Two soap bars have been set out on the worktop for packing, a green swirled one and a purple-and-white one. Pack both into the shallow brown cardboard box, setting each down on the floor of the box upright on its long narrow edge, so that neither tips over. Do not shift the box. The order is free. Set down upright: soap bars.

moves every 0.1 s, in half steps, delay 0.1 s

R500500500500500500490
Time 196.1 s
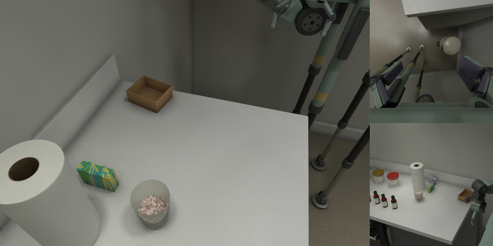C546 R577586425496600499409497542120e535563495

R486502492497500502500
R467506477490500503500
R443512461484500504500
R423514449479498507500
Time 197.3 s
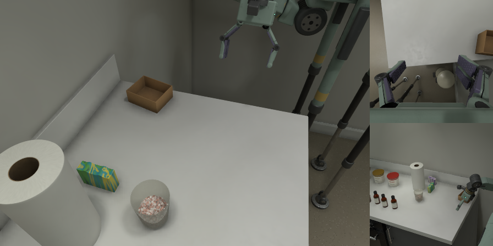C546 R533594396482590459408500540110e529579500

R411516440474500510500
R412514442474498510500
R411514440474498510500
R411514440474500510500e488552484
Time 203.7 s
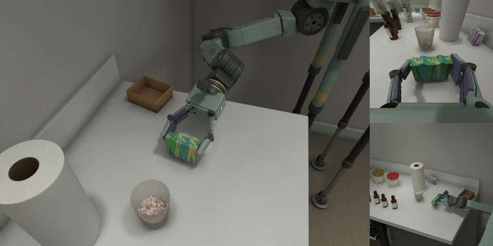C546 R498617350451533419414500552082e527630485

R523512508
R514508504
R505506502
hold
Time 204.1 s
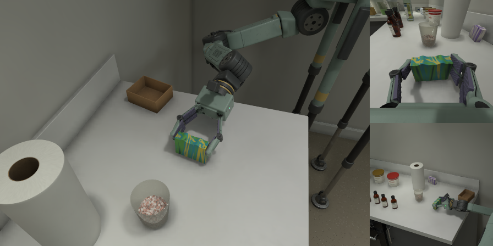C546 R502620352450533420415500552082e528632485

R500500500
hold
hold
R500500500500500500517
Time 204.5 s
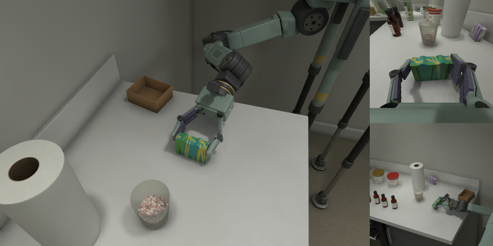C546 R502620352450533420415500552082e528632485

hold
hold
hold
hold
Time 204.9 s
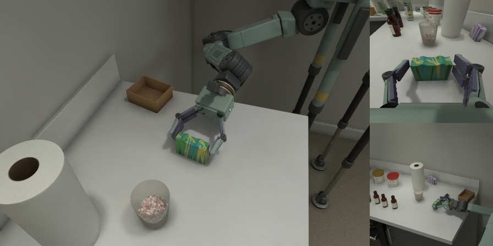C546 R502620352450533420415500552099e528632485

hold
R500486500
R500460500
R500444500
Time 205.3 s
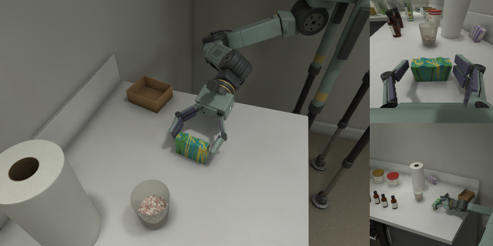C546 R502616352450533420415500552100e527630485

R498442501
R480456497500502500500
R451472495498504501500e495472491
R424488492497508502500e498484492
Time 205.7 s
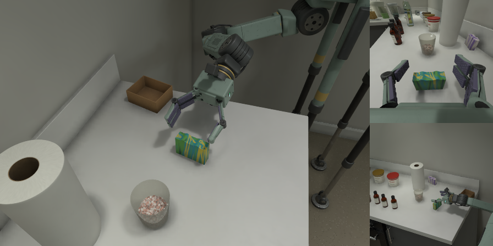C546 R497606351449532420416500554099e526623483

R404494492493512504500e501496486
R391498490492516507500e503500477
R388502492492518507500e505502472
R387504490491518508500e505496468
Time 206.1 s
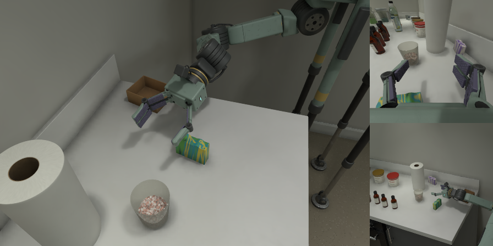C546 R475606349440527425422500562099e527622478

R387506490491518508500e507496464
R389506491492516507500
R394508491492516507500
R402508493493516508500
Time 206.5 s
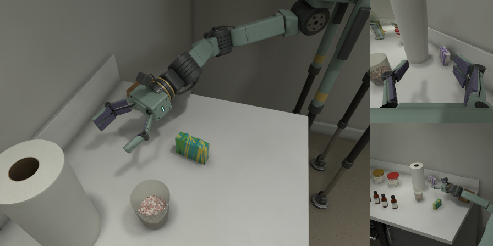C546 R451607347430520431430500571099e528620469

R416510494495514507500
R436506497496510505500
R459502496497508504500
R480502497
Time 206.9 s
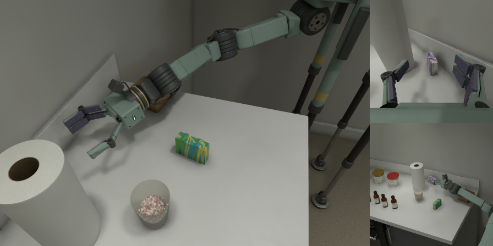C546 R436608346425515436435500576099e531617459

R490502499498502501500
hold
R499502498
hold
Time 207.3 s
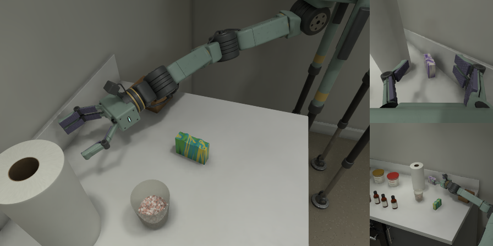C546 R435608346424515436436500577099e532617458

hold
hold
Re497492504
Re493476508
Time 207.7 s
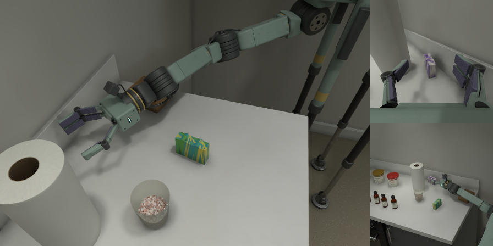C546 R435608346424515436436500577099e532616458

R500498500e491458512
Re493458513
Re493460508
hold
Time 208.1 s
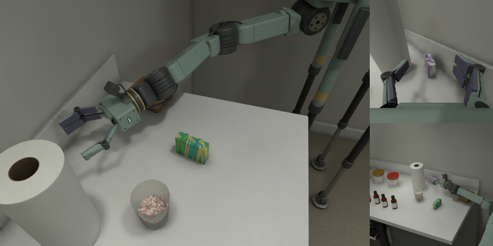C546 R435608346424514437436500577099e530608460

hold
Re502442499
Re504426500
Re506436494
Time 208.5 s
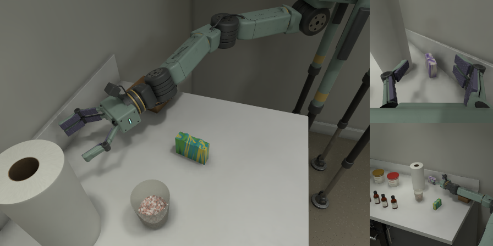C546 R435608345424514437436500577099e531599460

Re508456493
Re508464491
Re512462489
Re512468489
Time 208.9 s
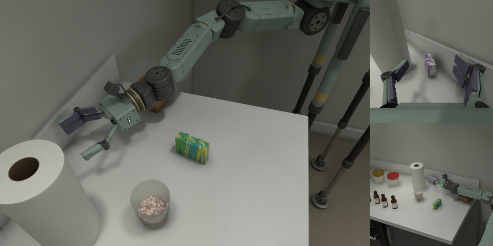C546 R435608346424514436436500577099e533591459

hold
R500502500
hold
hold
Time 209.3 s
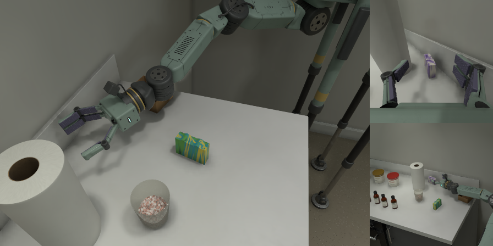C546 R435608346424514436436500577099e533589458

hold
R496504497500500500460
R493506495500500500460
R492510493500500500460
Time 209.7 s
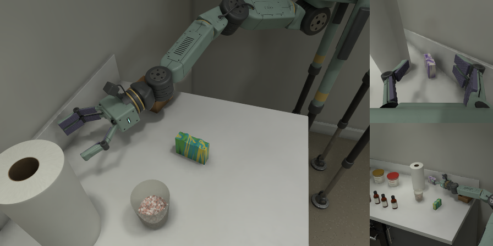C546 R434609345424514436436500577093e534590457

R491512492500500500460
R489516488500500500460
R487520489500500500465
R489520488
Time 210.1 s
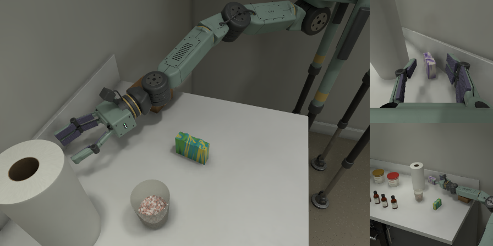C546 R432612343424515436436500577059e536594451

R488518491
R491518492
R491516492
R493514495
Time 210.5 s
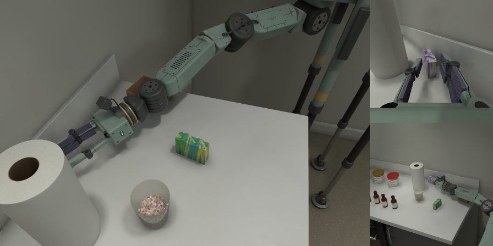C546 R429616341424515436436500577042e538600445

R494510494
R494510497
R495508496
Re508518486
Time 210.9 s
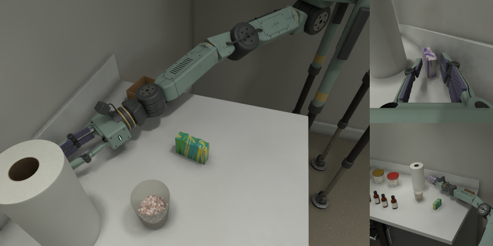C546 R428618340424514436436500577042e542604440

R497502499
R498504501
hold
hold
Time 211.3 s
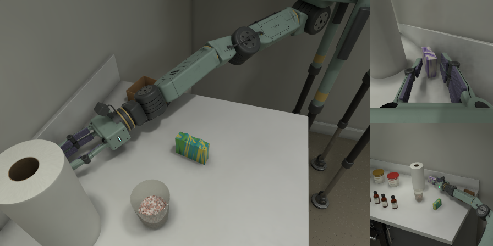C546 R428618340424514436436500577042e542606439

R500500500500500500480
hold
hold
hold
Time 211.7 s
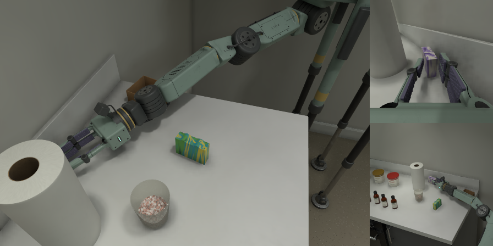C546 R428618340424514436436500577028e542606439

hold
hold
hold
hold
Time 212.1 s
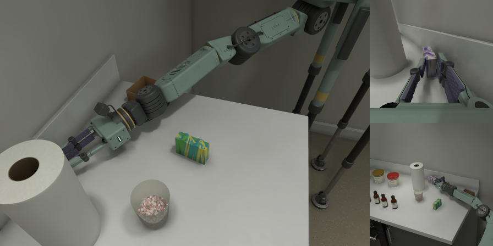C546 R428618340424514436436500577026e542606439

hold
hold
Re503510494
Re505510493
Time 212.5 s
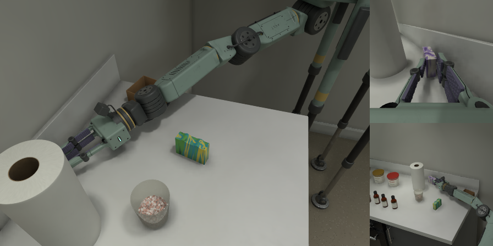C546 R428618340424514436436500577026e542606439

Re504510495
R502502499502500499500
R509500500e479490528
R515500506500502500500e462476551
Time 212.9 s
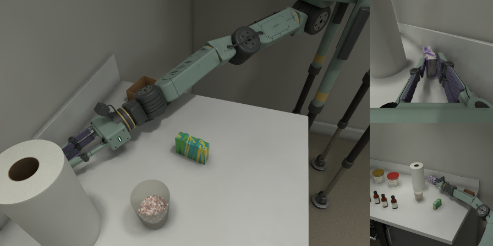C546 R429618340424515437436499577026e541605441

R519502510
R525498511499502498500
R530498513500504500500
R531498515500506500500e481474543
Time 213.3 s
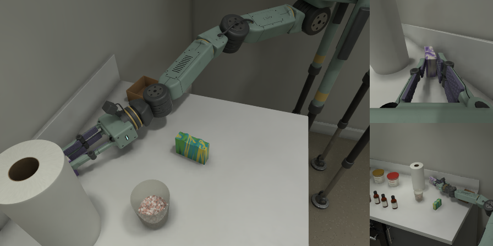C546 R434618342422515439438500578025e534600453

R530498517500506500500
R533498518500506500500
R536498519500506500500
R538498522500506500500
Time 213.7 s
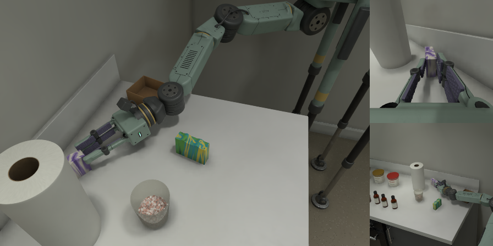C546 R441618346420515442442500581025e531596461

R542498525500506500500
R543498527500506500500
R543498528500508500500e495476532
R546498529500508500500e497474527
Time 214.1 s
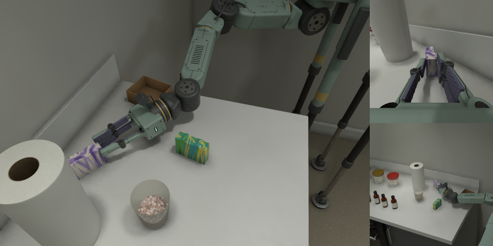C546 R451618352417515446446500584025e529592469

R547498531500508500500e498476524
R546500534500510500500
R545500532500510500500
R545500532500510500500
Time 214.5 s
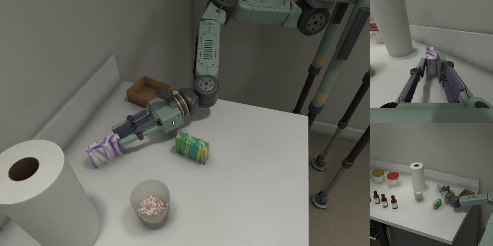C546 R461618359414515452451500587025e528587475

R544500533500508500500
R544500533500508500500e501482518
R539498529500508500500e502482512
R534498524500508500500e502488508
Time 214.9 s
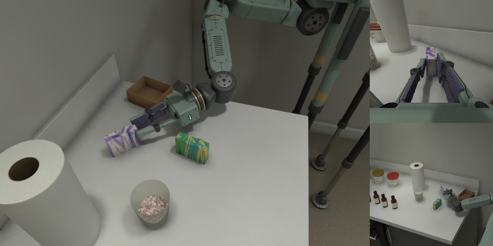C546 R471618366411515457456500590025e528584479

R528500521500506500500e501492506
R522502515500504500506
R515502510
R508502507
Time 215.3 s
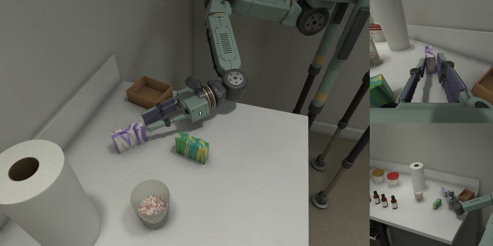C546 R476618370410514460459500591026e528583481

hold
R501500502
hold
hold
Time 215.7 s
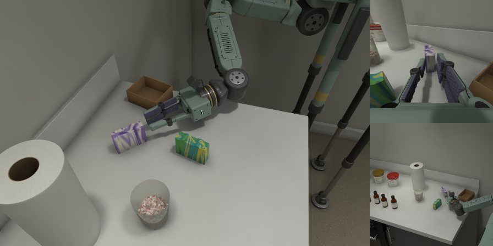C546 R477618370410514460459500591026e528583481

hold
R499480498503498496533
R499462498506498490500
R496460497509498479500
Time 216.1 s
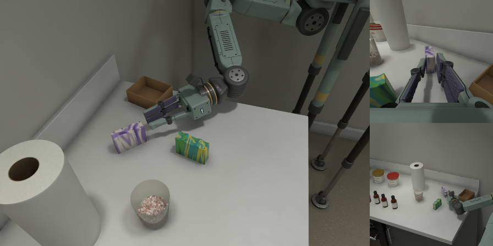C546 R476614370410518459459499591030e529580482

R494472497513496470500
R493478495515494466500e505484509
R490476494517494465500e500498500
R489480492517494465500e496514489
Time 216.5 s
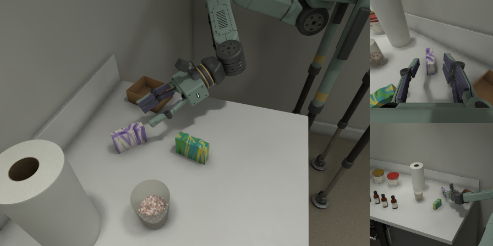C546 R475609369419543460456500590056e530576483

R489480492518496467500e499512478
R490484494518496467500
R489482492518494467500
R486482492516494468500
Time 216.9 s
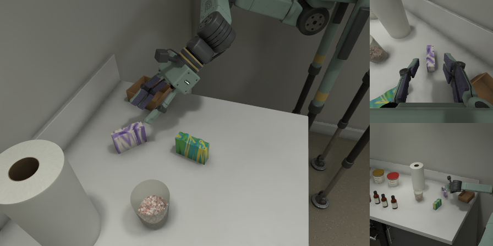C546 R472605368435567465452500588056e531577477

R486484492517496470500
R489488492515496473500
R491490492513496479500
R491496496508498486500
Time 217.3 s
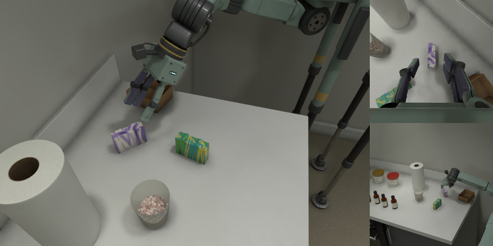C546 R470602366451582471449500586056e535577463

R494500497505498493500
R495500498503500496500
R497500499
hold
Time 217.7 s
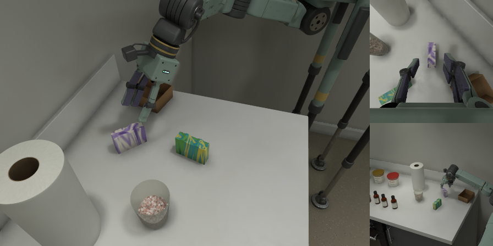C546 R469602365455585473449501586056e537577458

hold
hold
hold
R494512497500500500489
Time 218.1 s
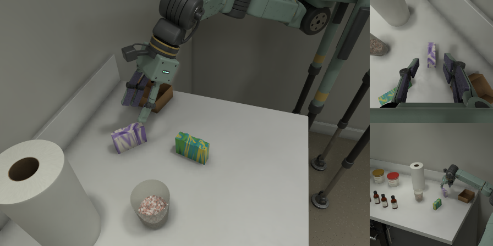C546 R469602365455585473449500586056e537577458

R484524493
R478536489
R478540489503500501500
R482536489
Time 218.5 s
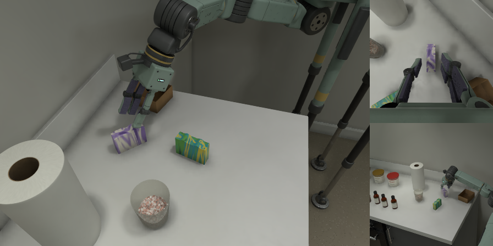C546 R465607364455585473449500586045e537579456

R485528490
R489522492
R492514498
hold
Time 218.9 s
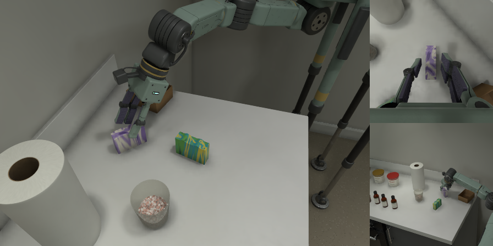C546 R462613362455585474449499586045e538583451

R499500498
hold
hold
R500500500500500500472
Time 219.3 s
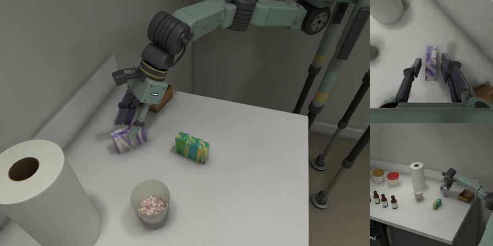C546 R462614362454585474449499586045e538583451

hold
hold
hold
hold
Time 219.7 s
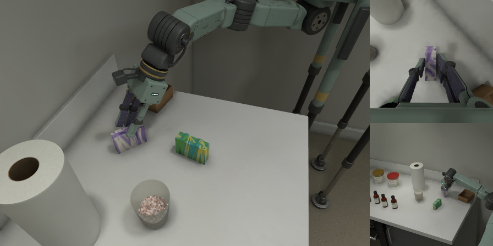C546 R462613362455585474449499586025e538583451

hold
hold
R500500500500500500492
R501498502
